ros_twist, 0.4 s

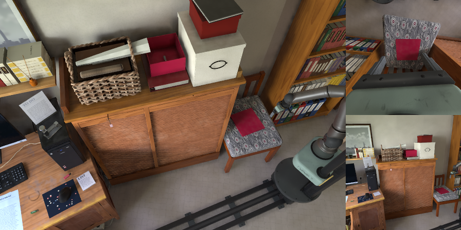R 439 63 865, 13 -2 -99, 21 98 0, 100. Base. Camera 57 1363 2602, 43 -33 -84, -63 -78 -2

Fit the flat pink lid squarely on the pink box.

twist: {linear: {x: 0.160, y: -0.012, z: -0.158}, angular: {x: 0.00, y: 0.00, z: 0.00}}
gripper: {position: 0.100}
cmd_vel: {linear: {x: 0.000, y: 0.000}, angular: {z: 0.000}}
